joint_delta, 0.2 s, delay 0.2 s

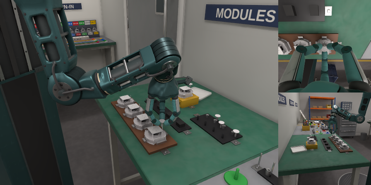R joints -21 1 115 43 -108 108, 328 171 74, 0 0 -100, 33 -94 0, 16, tips 0 -16 152, 14 8 152, -14 8 152. Torso joints 749. Base. Camera 503 -364 429, -39 82 -42, 91 42 -2

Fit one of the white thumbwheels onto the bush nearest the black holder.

R499499496499504497491t500503499i497497498m504496497 B500500500
